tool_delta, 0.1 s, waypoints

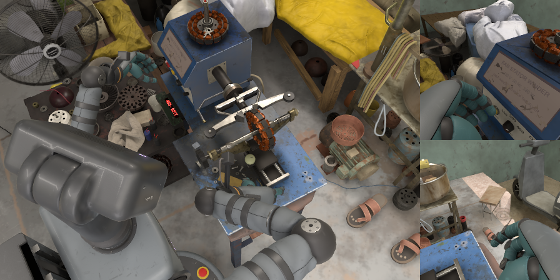R 83 939 389, 19 79 59, 95 0 -31, 54, tips 15 -1 124, 15 94 125, 6 43 74, -10 41 65, -22 39 59. L -238 888 752, 63 77 9, 13 1 -99, 38, tips 15 -21 124, 21 -74 125, 4 -74 125, -13 -75 122, -28 -77 110. Camera 1747, -6 87 49, 100 7 0

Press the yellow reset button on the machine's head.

R500499500499500500501t500500500i500501501m500500500r500500500l501500498 L445449546522512474501t500501500i500499500m500500500r500500500l500500500
